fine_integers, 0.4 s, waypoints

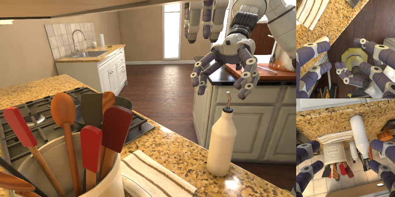R 676 180 199, 40 70 -59, -78 60 18, 123, tips 29 -75 234, 29 74 235, -29 74 235, -29 -74 235. L 758 205 387, 0 0 -100, 0 -100 0, 88, tips 29 62 235, 29 -51 235, -29 -51 235, -29 51 235. Camera 847 767 427, 13 -90 -42, -99 -12 -4
67555,18044,19932,-9249,21037,6970,12349,2948,-7505,23407,2948,7404,23464,-2948,7403,23464,-2948,-7407,23462,75825,20454,38730,31392,-16,-60,8757,2948,6235,23498,2948,-5082,23490,-2948,-5085,23489,-2948,5060,23485

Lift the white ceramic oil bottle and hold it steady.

67906,21985,15970,-9667,17799,8491,12433,2948,-7489,23500,2948,7564,23458,-2948,7563,23459,-2948,-7563,23457,77124,21324,38017,31414,-4,-3,5013,2948,4151,23502,2948,-3115,23489,-2948,-3118,23488,-2948,3094,23484
